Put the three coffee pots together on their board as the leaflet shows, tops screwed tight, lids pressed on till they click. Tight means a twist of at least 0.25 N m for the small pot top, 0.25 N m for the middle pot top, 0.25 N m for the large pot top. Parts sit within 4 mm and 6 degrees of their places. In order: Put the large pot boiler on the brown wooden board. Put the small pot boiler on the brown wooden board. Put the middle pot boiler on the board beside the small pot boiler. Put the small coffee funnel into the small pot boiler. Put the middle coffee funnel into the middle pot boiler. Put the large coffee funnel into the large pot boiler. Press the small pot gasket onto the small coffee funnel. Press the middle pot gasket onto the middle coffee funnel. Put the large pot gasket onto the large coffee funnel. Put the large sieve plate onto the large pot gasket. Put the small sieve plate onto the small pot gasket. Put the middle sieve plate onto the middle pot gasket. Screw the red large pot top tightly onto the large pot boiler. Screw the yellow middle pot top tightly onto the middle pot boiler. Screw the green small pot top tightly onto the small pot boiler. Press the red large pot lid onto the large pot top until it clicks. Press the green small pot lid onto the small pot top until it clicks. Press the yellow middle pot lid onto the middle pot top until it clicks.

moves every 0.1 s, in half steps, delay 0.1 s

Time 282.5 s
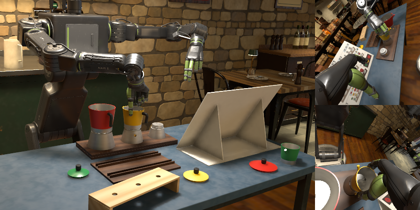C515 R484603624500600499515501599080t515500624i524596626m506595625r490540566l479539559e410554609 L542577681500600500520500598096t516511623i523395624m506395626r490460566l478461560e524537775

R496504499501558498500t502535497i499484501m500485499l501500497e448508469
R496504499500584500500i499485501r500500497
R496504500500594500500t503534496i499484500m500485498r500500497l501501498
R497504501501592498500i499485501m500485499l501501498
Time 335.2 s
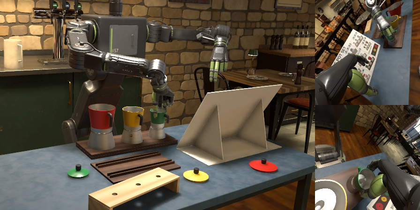C515 R509610639499600500549501587059t514509625i524584625m506583625r490540564l479540558e427552621 L570577688500600500518500598085t515504624i524403625m506403625r490460566l479461559e573540786

R496500500501590498500t503532494i498482498m500483497r500500497e432478486
R496500500501586498500t504533494i498483498r500500497l501501498
R497500501501578498500l500500498e466466493
R497500501500568500500t504532494r500500497l500500498
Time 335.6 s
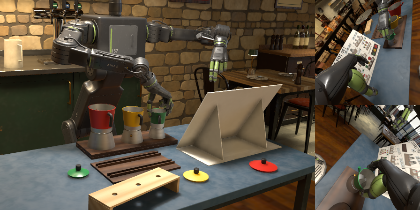C515 R509610639500600500591500541058t514509625i524583625m506582625r490540561l479540555e415546619 L570577688500600500518500598085t515504624i524403625m506403625r490460566l479461559e573540786

R497500501500564500500e493472497
R497500503500566500500r500501497l500501498
R499500504498570499500
R499500502498572499500
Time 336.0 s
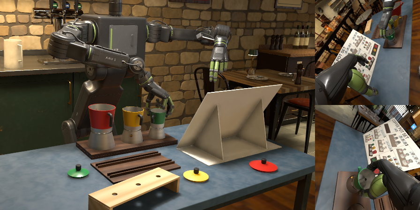C515 R508610639499600500600501499058t514509625i524583625m506582625r490540559l479540553e413543618 L570577688500600500518500598085t515504624i524403625m506403625r490460566l479461559e573540786

R499500502501580498500t504530495i499484498m500486497r500501498l500501498
R499500502500596500500t504529495i499485498e553530508
R500498500498608499500t503528495
R502498501498612499500t503528496i498486499r499501499
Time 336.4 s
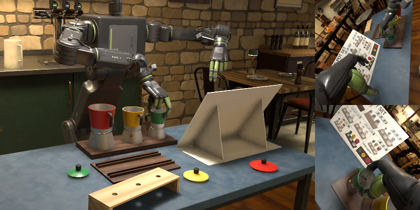C515 R508610639500600501578501438058t515509625i524583625m506582625r490541556l478542551e419549619 L570577688500600500518500598085t515504624i524403625m506403625r490460566l479461559e573540786

R500498500498610499500m499487498r499502499e598532530
R499500502497606501500
R497500501499588502500t503527496m500488498e580508531
R497500501499562502500t504528496e557484520
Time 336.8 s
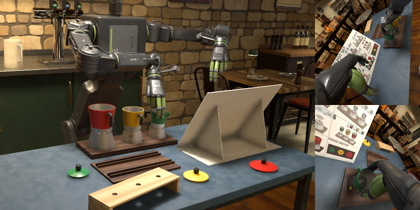C515 R509610640501600501504501400059t515509624i524583626m506582625r490543556l478542551e441556626 L570577689500600500518500598085t515504624i524403625m506403625r490460566l479461559e573541786

R498500499499536502500
hold
R496500500t503529495i499486498m500487497
hold
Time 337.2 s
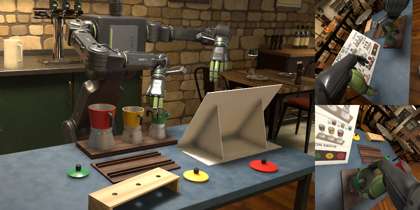C515 R509610640500600500488500401059t515509624i524583626m506582625r490543556l478542551e445554628 L570577688500600500518500598085t515504624i524403625m506403625r490460566l479461559e573540786

hold
hold
R500496500t502521498i499490499m500491498e504488500
R498494499500498500500t501507500i500496500m500497500e505478498
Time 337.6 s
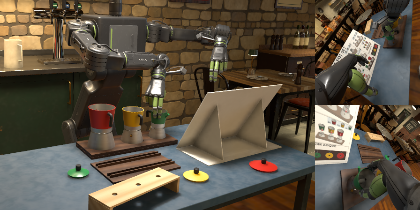C515 R509610640500600500488500401059t515509624i524583625m506582625r490543556l478542551e446553628 L570577688500600500518500598085t515504624i524403625m506403625r490460566l479461559e573540786

R498484499498494499500t500499500i500501500m500501500
R498472499498488499500t500497500i500503500m500503500
R496464500500464500500t500496500i500505500m500505500
R496464500500436500500t500488500i500513500m500515500r500498504l501498502
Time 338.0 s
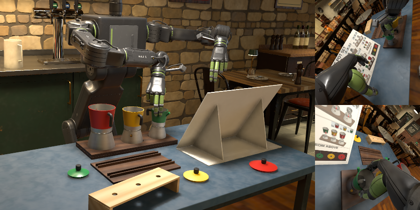C515 R509607639500600500497500400065t515505624i524586625m506584625r490543556l478542551e445550627 L570577688500600500518500598085t515504624i524403625m506403625r490460566l479461559e573540786

R496474500500412500500t500488499i500514499m500515499r500499504l501497503e432466471
R496488500500400500500t500494500i500508500m500509500r500498507l501498506e415470471
R496494500500394500500l500500504e408476477
R496498500502392501500t500503500i500498500m500498500r500500504l500500503 Le501504498
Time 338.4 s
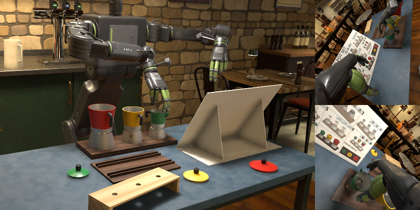C515 R509602640500600500560500420089t515494624i524599625m506598625r490541561l479539556e431543621 L570577688500600500518500598085t515504624i524403625m506403625r490460566l479461559e573540786

R496498499500400500500t500502500r500500502l500500502e423482489
R496500500502410501500r500500502 Le501508498
R497494501503418499500r500500502l500500502
R497500501503426499500r500500502
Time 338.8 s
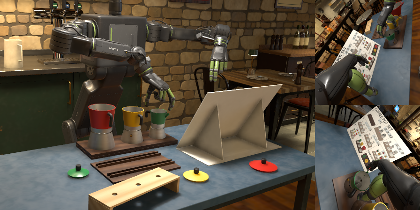C515 R508602640499600500599501487085t515497624i524597625m506596625r490541565l478539558e414538618 L570578688500600500518500598085t515504624i524403625m506403625r490460566l479461559e573541786

R498496499501434498500
R496498499500436500500r500499501
R498498499500434500500
R499498502501432498500e516542502
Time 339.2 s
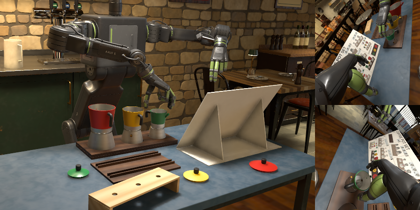C515 R508602639499600499593501536085t515497624i524597625m506596625r490540566l478539559e414538618 L570577688500600500518500598085t515504624i524403625m506403625r490460566l479461559e573541786

R499498502501430498500e526566506
R496504500500416500500
R496512500499400502500
R499520502500402500500
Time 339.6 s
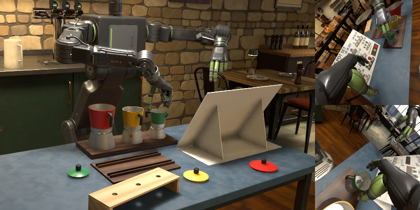C515 R508603639500600500554500584085t515497624i524597625m506596625r490540566l478539559e424549620 L570577688500600500518500598085t515504624i524403625m506403625r490460566l479461559e573541786

R499528504500414500500
R497524501500442500500
R496514500499470502500t500507500i500492500m500493500
R496508500t500513500i500486500m500487500
